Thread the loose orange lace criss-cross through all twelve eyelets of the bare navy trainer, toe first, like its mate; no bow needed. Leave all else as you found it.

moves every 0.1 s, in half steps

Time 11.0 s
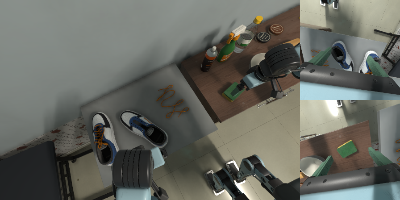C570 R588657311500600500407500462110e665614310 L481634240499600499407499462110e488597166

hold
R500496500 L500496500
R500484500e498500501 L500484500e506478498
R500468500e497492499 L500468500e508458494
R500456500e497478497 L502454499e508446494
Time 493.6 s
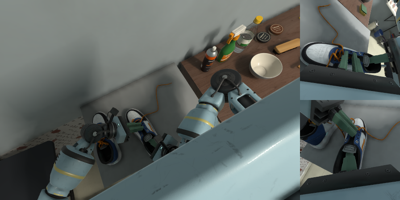C570 R481666260442572539556500583000e555626303 L470666275574565518551463423013e406620193

L502510496
L500500500
hold
hold
hold
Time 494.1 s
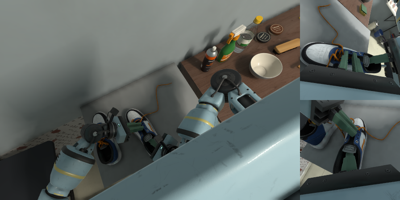C570 R481666260442572539556500583000e555626303 L471666275574565518551463423013e406620193

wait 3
L501500498
L503502499
L503504499
L505504498
L505504498
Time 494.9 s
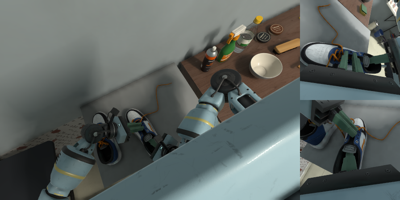C570 R481666260442572539556500583000e555626303 L471666275574565518552463423013e406620193

L500500500
hold
L502500501
hold
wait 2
L502494501
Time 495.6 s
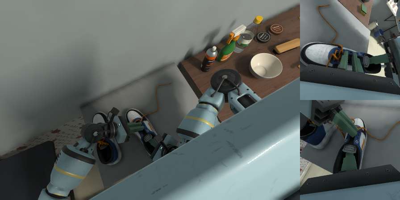C570 R481666260442572539556500583000e555626303 L471666276574565518551463423013e406620193

L502490501
L504490497
L506494492
hold
hold
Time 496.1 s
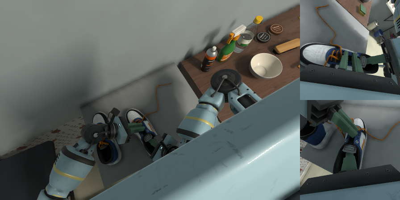C570 R481666260442572539556500583000e555626303 L472664275574565518551463423013e405619193

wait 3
L499500502
L495502504501502498500
L496506503
L498508499
L501508498
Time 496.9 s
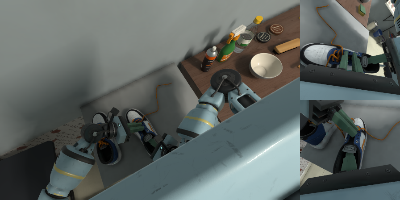C570 R481666260442572539556500583000e555626303 L471665275575564517550463422013e406620193

L501508498
hold
hold
L500500500
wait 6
L497502501
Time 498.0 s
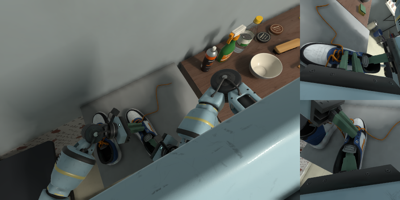C570 R481666260442572539556500583000e555626303 L472666275575564517550463422013e406621193

L496502503
L496504503
hold
L501506498
L502508496
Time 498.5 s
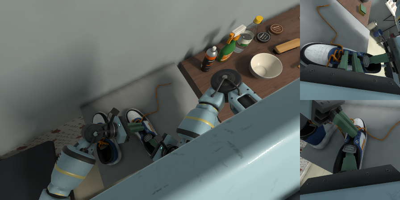C570 R481666260442572539556500583000e555626303 L471667275575564518550463422013e406621193

hold
L498500499
hold
hold
hold
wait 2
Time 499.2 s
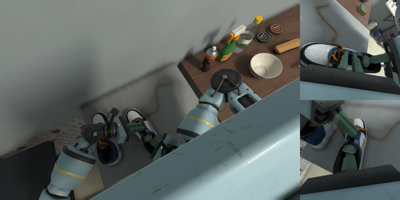C570 R481666260442572539556500583000e555626303 L471666275575564517550463422013e406621193

L500502500501498503500
L501502498504498506500
L501504498504498505500
L503506499
L501508498
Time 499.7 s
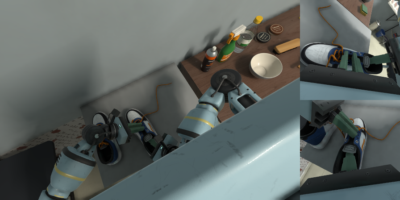C570 R481666260442572539556500583000e555626303 L471667275573566520552466422013e405620192

L502508496499500502500
R500500500 L500500500
hold
hold
hold
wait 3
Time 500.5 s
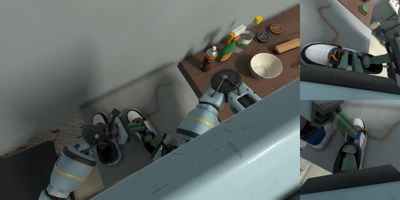C570 R481666260442572539556500583000e555626303 L471667275572566520553466422013e405620192

L501502498500500500496
hold
L498502499
hold
hold
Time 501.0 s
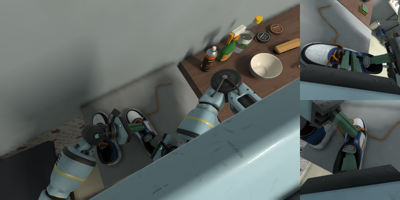C570 R481666260442572539556500583000e555626303 L471667275572566520553466422008e405620192

hold
L498504499500500500492
hold
hold
hold
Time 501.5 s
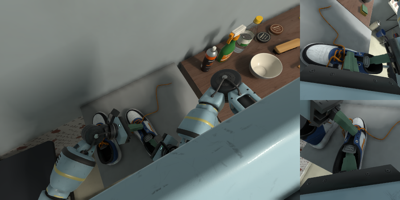C570 R481667260442572538556500583000e555626303 L471666275572566521553467422000e405620192

L502506496
hold
hold
hold
hold
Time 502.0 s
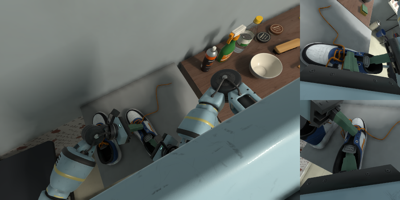C570 R481666260442572538556500583000e555626303 L471666275572566521553467422000e405620192

hold
hold
hold
hold
hold
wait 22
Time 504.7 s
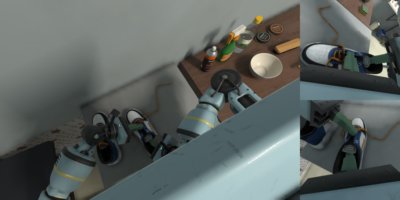C570 R481666260442572538556500583000e555626303 L471666275572566521553467422000e405620192

hold
hold
hold
hold
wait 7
L500496500495502497522
